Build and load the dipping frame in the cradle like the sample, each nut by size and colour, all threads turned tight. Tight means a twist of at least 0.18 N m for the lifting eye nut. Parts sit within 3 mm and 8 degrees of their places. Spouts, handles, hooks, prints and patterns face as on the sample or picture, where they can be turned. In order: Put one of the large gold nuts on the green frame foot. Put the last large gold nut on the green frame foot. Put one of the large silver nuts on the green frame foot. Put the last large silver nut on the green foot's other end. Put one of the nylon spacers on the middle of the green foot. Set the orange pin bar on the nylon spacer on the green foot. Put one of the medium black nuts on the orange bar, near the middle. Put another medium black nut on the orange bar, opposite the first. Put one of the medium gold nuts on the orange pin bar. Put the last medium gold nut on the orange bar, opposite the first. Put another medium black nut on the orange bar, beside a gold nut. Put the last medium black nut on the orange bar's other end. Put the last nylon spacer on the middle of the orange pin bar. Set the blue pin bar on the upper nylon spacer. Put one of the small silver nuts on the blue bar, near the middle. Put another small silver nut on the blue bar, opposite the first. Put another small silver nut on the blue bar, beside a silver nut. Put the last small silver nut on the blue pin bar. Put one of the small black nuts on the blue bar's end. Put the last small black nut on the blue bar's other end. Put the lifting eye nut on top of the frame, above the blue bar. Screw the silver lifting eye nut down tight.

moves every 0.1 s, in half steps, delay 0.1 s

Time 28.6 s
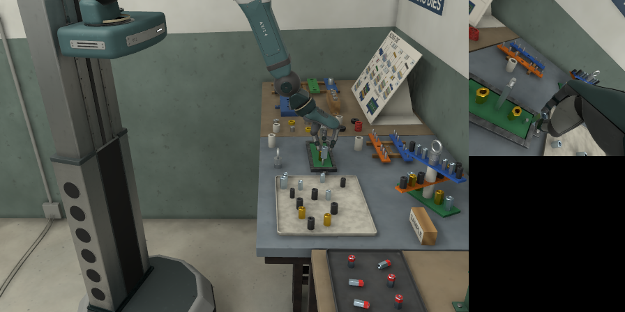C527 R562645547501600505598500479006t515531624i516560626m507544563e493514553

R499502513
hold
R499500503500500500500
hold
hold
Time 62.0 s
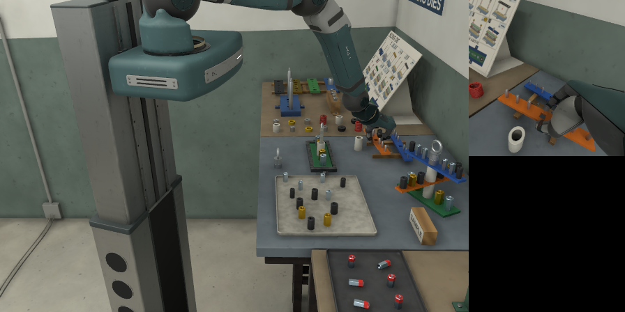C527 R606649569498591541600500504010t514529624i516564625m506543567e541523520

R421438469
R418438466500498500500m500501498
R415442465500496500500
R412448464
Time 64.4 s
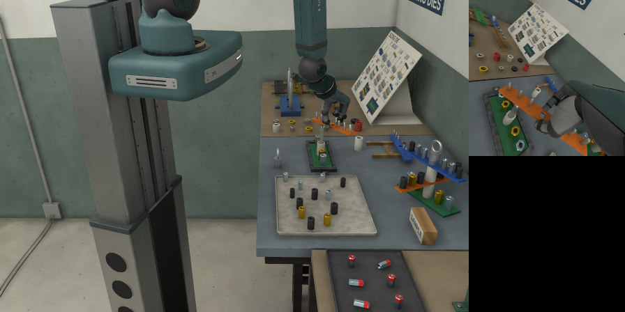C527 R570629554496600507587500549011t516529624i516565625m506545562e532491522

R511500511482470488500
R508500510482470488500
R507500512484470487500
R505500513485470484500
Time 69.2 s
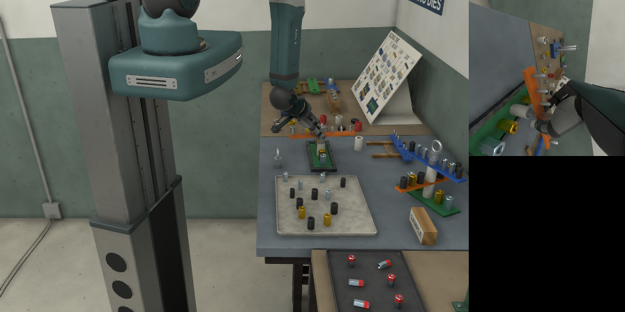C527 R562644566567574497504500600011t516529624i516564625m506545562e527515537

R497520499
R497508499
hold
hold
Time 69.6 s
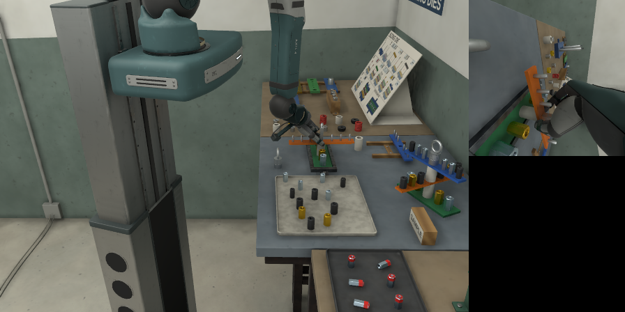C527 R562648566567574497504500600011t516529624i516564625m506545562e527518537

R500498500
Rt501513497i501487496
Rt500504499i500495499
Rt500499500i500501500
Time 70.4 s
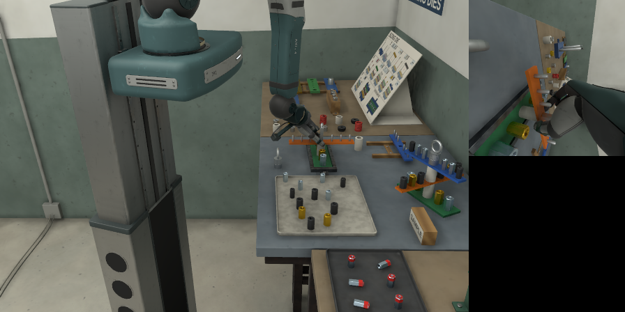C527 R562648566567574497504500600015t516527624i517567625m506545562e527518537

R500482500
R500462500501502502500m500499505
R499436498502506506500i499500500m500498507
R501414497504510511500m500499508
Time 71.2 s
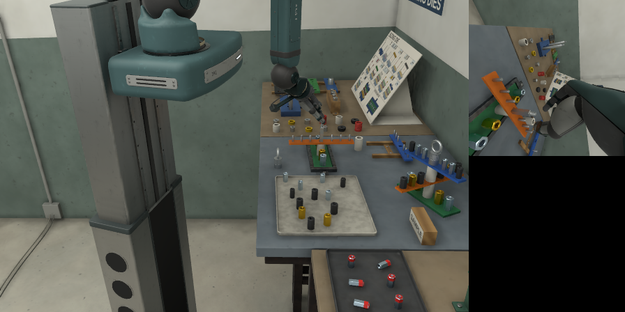C527 R562625564559581495514496599015t515526624i515568626m506544573e524494533

R488488421510530520500m500500501
R486510411509532518500
R484524407509534518500
R484530405511534517500
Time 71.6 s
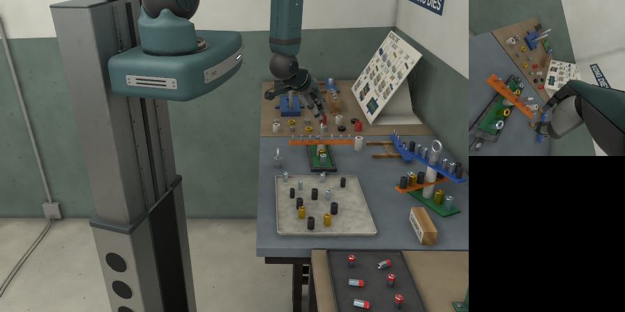C527 R558621547543589490538492592015t515526624i515568626m506543574e528487524

R484532407510534515500
R485532409510534513500
R486530411510534513500
R484528412510536513500
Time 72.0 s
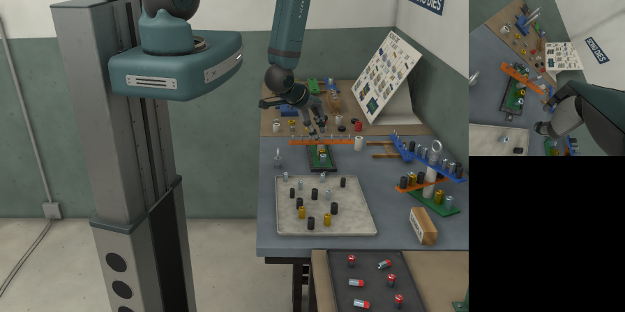C527 R554627531532594488557491581015t515526624i515568626m506543574e534492519

R485526415509536512500
R486526417509536512500
R486528422509536512500
R487526424510536509500
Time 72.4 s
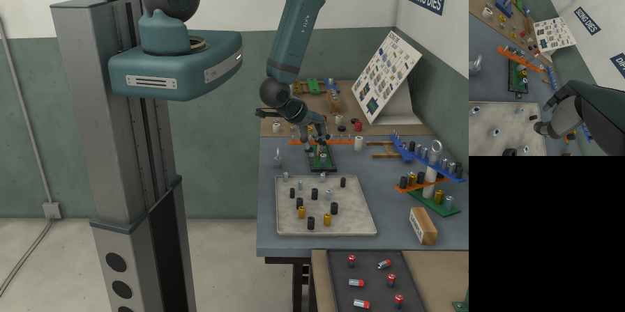C527 R550634513519597488579492561015t515526624i515568626m506543574e544500507

R487524425509536507500
R487524425509536507500
R486524428509536507500
R486524428509538507500
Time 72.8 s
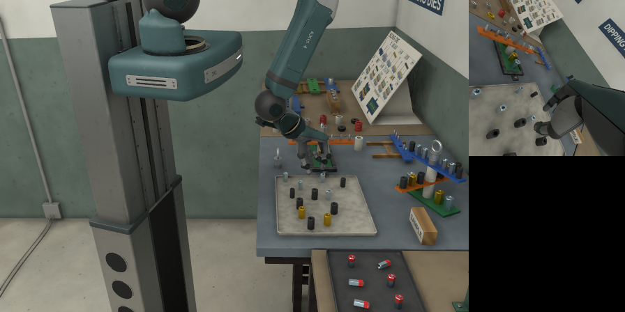C527 R547639498511599492592493538015t515526624i515568626m506543574e550508495

R487522430509538507500
R488522432509536507500
R487522434509536505500
R487522434509538505500
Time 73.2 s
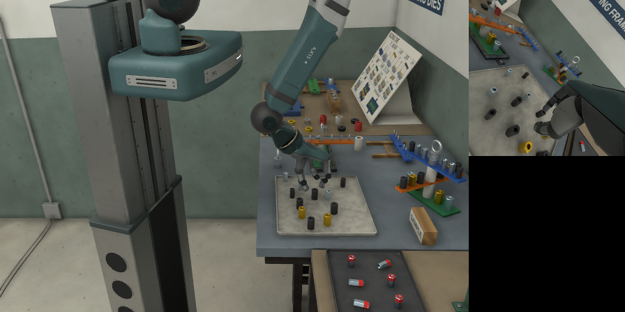C527 R544644485504600497599496512015t515526624i515568626m506543574e553513480

R487520434510538503500
R487520436508536503500
R489516446508530503500
R490512459505524502500
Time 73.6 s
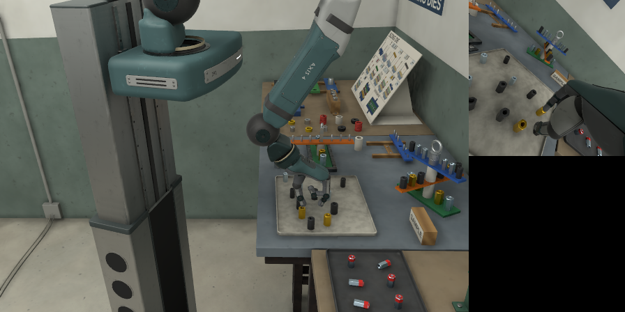C527 R541648472502600503599499486015t515526624i515568626m506543574e552518466

R493508473503516501500
R498504484
R500502494500504500500
hold
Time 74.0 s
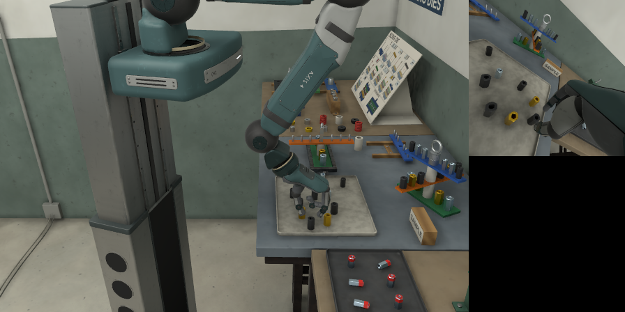C527 R540649468501600505597500477015t515526624i515568626m506543574e552519461

R499500498
hold
hold
hold
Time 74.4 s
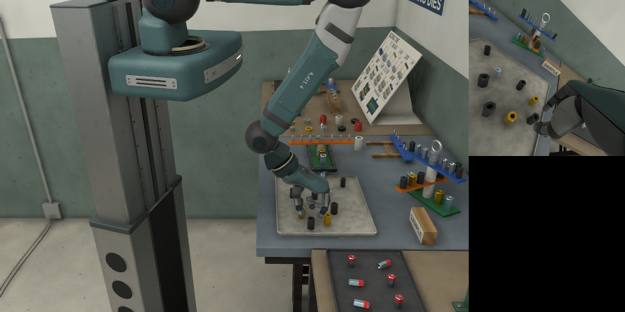C527 R540649467501600505597500476015t515526624i515568626m506543574e552519461

R500516506500498500500
R502530510500496500500
R502530510500496500500
R503522507
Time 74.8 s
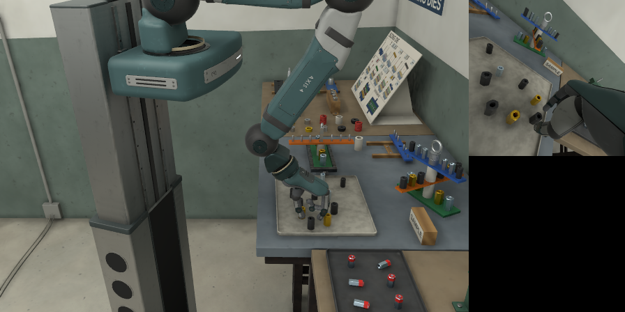C527 R540653469501600505597500477015t515526624i515568626m506543574e552524462

R500512504500498500500
hold
hold
Rt500505500i500495500
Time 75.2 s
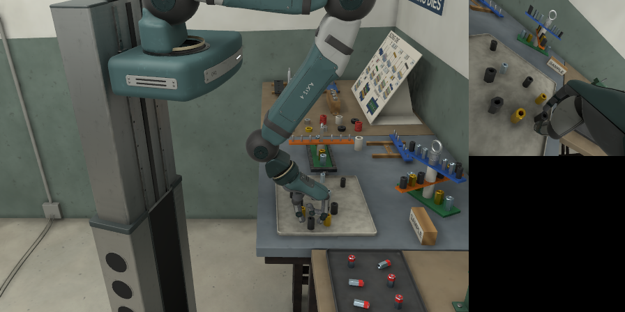C527 R540655469501600505598500479015t515526624i515568626m506543574e552525463

hold
Rt500505500i500494500
Rt500504500i500494500
Rt500504500i500494500
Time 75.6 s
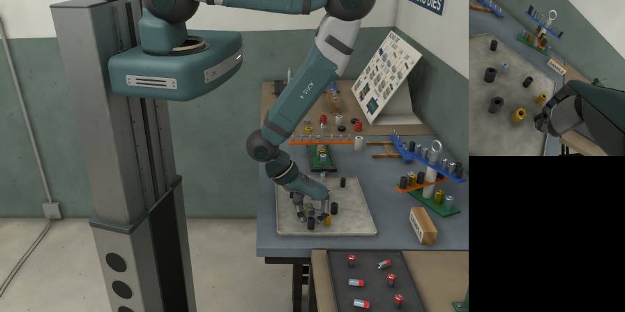C527 R540655469501600505598500479007t515531624i516562626m506543574e552525463

Rt500502500i500499500
Rt501504499i501496499
Rt501508497i502492497m500500497
R500498500t501511497i502489496
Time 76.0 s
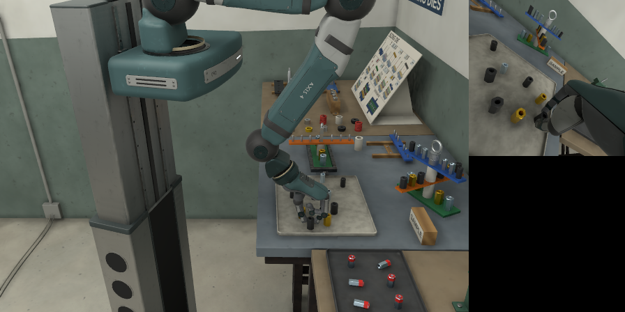C527 R540655469501600505598500479005t515532624i516560626m506544574e552525463

R501484504500498500500m500500497
R505468513500494500500i501489496m500500497
R514462540500484500500m500500497
R521468569500474500500m500500497
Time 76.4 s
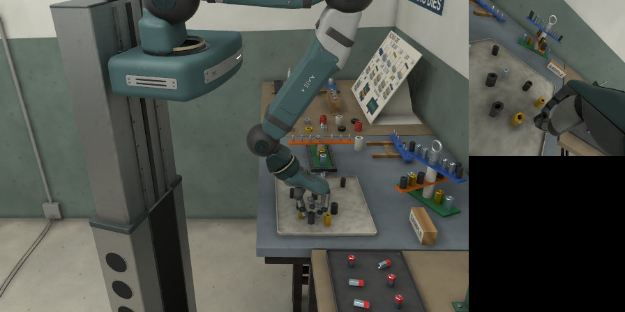C527 R542650473501600505599500484004t515532624i516559625m506544569e553519467

R528472592500466500500
R533476603500464500500t501511497i502490497m500500497
R535476609500464500500
R537478612500464500500
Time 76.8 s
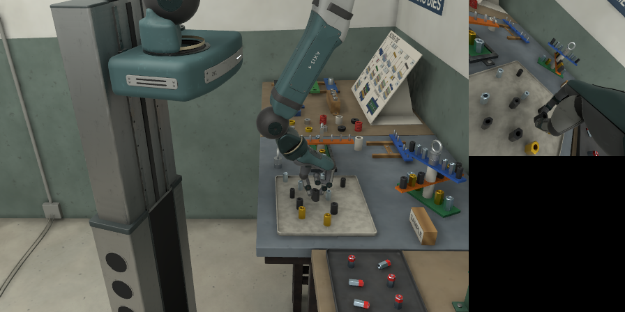C527 R547646489500600505600500505004t515532624i516559625m506544567e552513483

R535478613500466500500m500500497
R535478613500470500500
R533478614503472501500
R535478613502474499500m500501499
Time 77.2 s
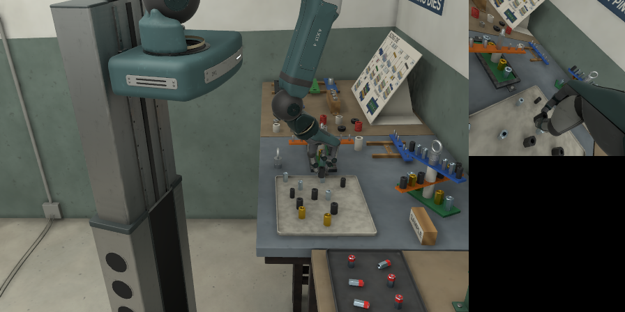C527 R555641515498600505595500530004t515532624i516559625m506544564e545502506

R535476613502476499500
R534476611500478500500
R532478612500480500500
R534482611500482500500
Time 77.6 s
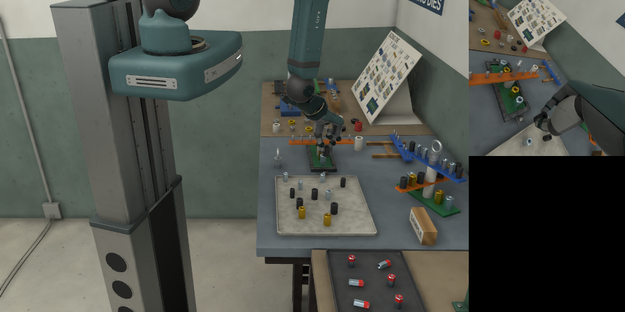C527 R563636537498600504589500545005t515532624i516559625m506545563e537496517

R534486611500482500500
R533488610502484499500
R526492593502488499500
R520496572502492499500
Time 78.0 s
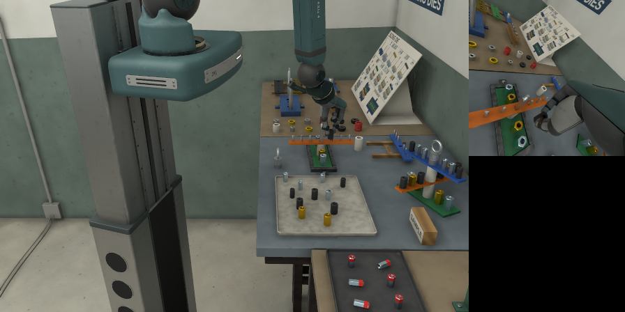C527 R569634559497600504583500555005t515532624i516559625m506545563e532496525

R512500547500494500500
R507500527
hold
R501498502502500499500
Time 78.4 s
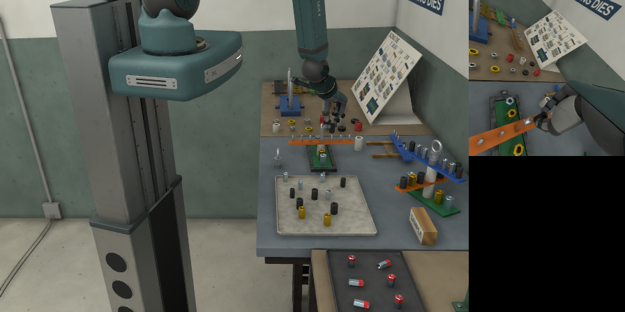C527 R571634565497600504582501557005t515532624i516559625m506545563e531498527

hold
hold
R500500500
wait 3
R500504500
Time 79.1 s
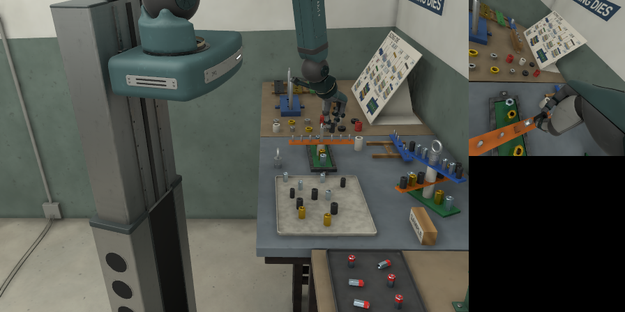C527 R571634565497600504582500557005t515532624i516559625m506545563e531498527

R500510500
R500514500
R500516500
R499522498
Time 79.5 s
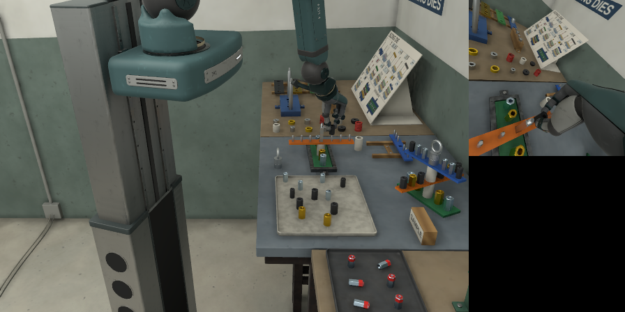C527 R571637566497600504582500557005t515532624i516559625m506545563e532500528

R499526498
R500524500
R500518500
hold
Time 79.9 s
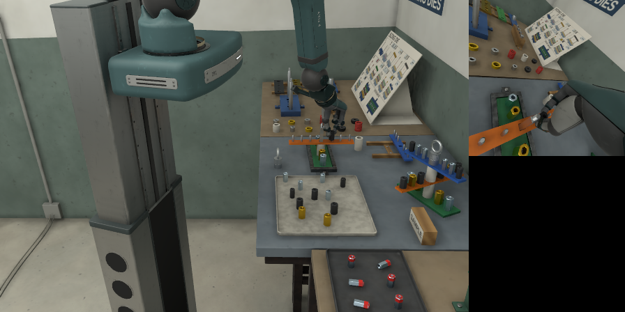C527 R571641566497600504582500557005t515532624i516559625m506545563e532504528

hold
hold
Rt501506499i501495499
Rt500501500i500499500
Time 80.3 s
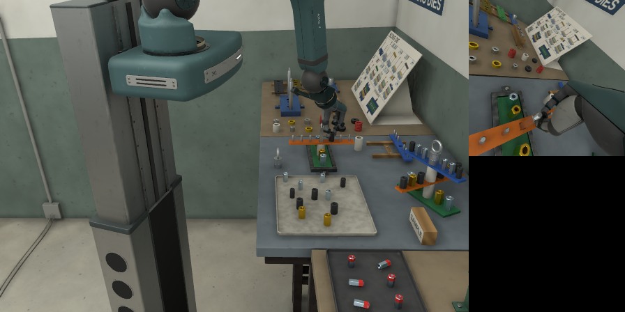C527 R571642566497600504582500557005t515532624i516559626m506545563e533505528

Rt500498500i500502500
Rt500496500i500504500
Rt500493499i499508499m500500502
Rm500500504
Rt500497500i499504500m500499504
